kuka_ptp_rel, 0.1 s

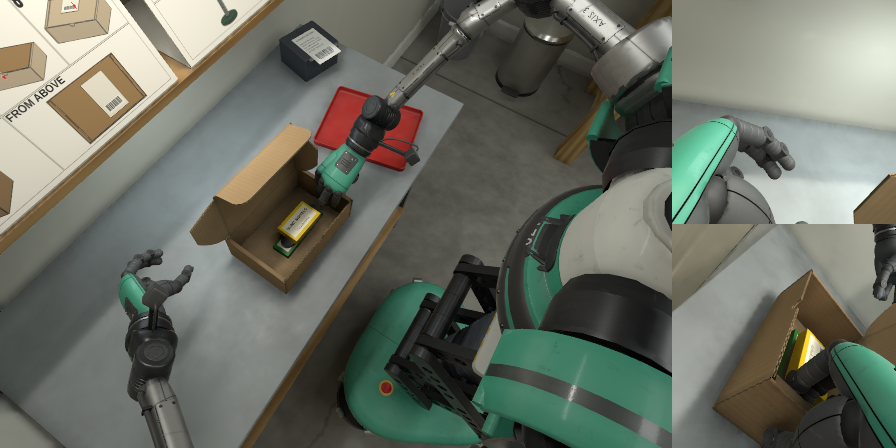R joints 101 34 -141 96 14 15 51, 443 -55 38, 18 17 -97, 0 99 17, 3, tips 15 31 124, 25 49 125, 5 50 124, -10 44 56, -22 41 52. L joints 66 68 -87 88 132 -13 7, 577 266 138, 18 -76 -62, -97 -23 -1, 45, tips 15 -17 124, 24 -77 126, 6 -77 125, -10 -40 66, -21 -39 59. Torso joints 316. Base. Camera 227 320 814, 20 -38 -90, -83 -55 5

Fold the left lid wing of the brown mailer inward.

R: GRIP(0.0)
L: PTP_REL {A1 -4.45, A2 -1.99, A3 5.54, A4 -2.72, A5 4.00, A6 -0.53, A7 -3.74}
L: GRIP(45.5)
